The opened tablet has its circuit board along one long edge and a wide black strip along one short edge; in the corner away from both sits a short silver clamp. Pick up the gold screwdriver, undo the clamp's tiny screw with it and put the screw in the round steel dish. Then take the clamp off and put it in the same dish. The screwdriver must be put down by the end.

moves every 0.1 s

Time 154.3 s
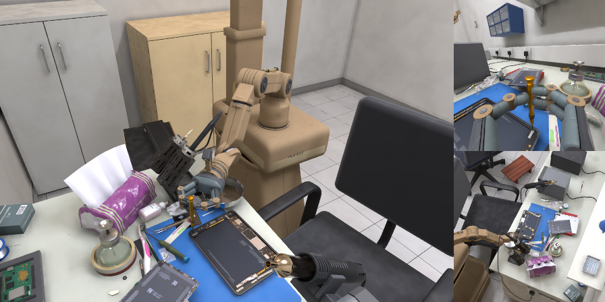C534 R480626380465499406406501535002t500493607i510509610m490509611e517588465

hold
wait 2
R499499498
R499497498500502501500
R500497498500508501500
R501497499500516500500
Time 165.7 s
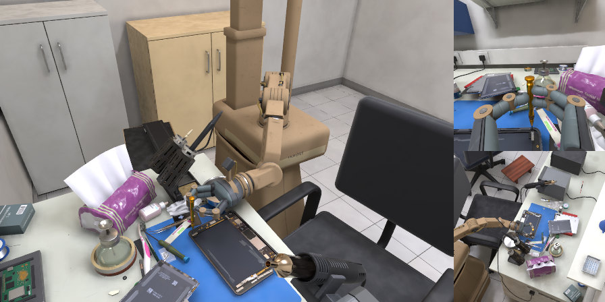C534 R480626379421498439439500579002t500493607i510509610m490509610e532596457

R498501501500481500500
R499501500501481500500
R499501500501481500500
R499501500500481500500
R499502500500482500500
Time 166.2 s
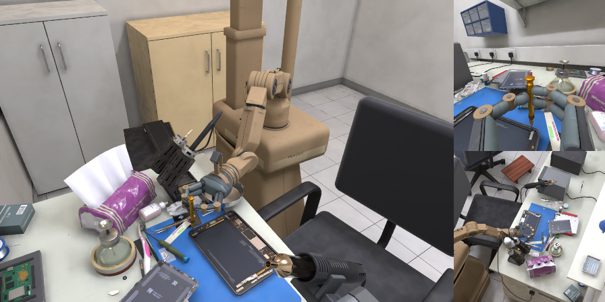C534 R480626379448499415415500552002t500493607i510509610m490509610e523588462

R499502500500485500500
R499502500500488500500
R500502499501493500500
hold
hold
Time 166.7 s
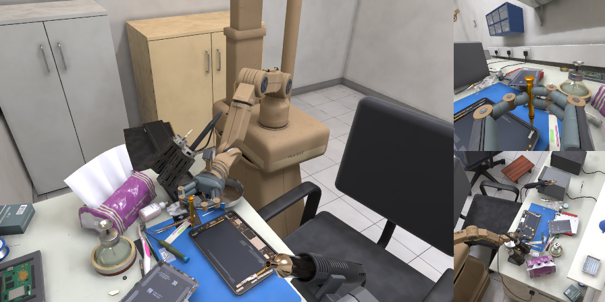C534 R480626380464499407407500536002t500493607i510509610m490509610e517588465

hold
hold
hold
hold
hold
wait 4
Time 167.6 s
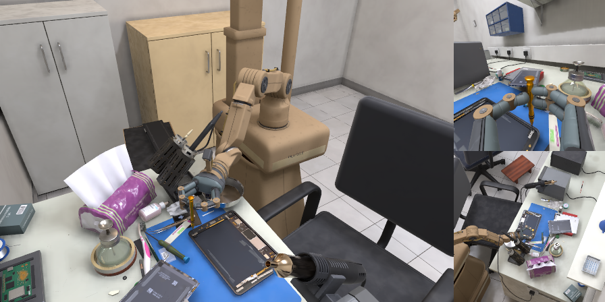C534 R480626380464499407407500536002t500493607i510509610m490509610e517588465

hold
R500501499
R500499499
R500497498500501500500
R500496498499508501500
R501497498499516501500
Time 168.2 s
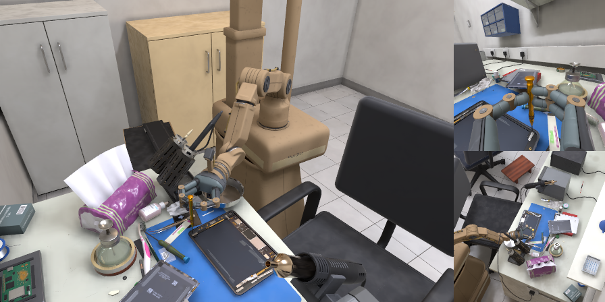C534 R480625379460499409409500540002t500493607i510509610m490509610e519587464

R502499498500523500500
R502499498500528500500
R502500498500531501500
R502501499500530501500
R502502499500524500500
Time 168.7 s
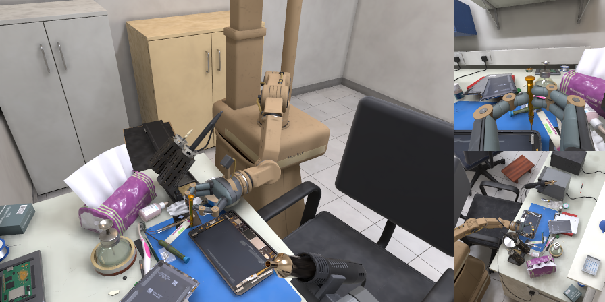C534 R480625379418498443443500582002t500493607i510509610m490509610e532596457

R502501499500517499500
R502501500500512499500
R501501500500506500500
R500501501
hold
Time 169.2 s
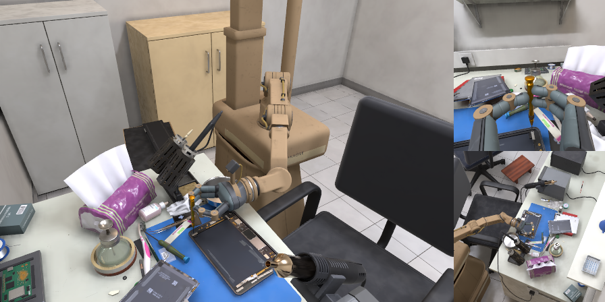C534 R480625380410499456456500590002t500493607i510509610m490509610e536610455

R500500500500500500500
hold
hold
R500500499
R500501499
R500502499
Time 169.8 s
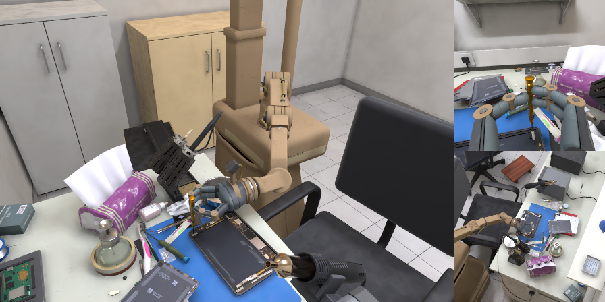C534 R480626379410499456456500590002t500493607i510509610m490509610e536611455

R500503500
hold
hold
hold
R499501499500496500500
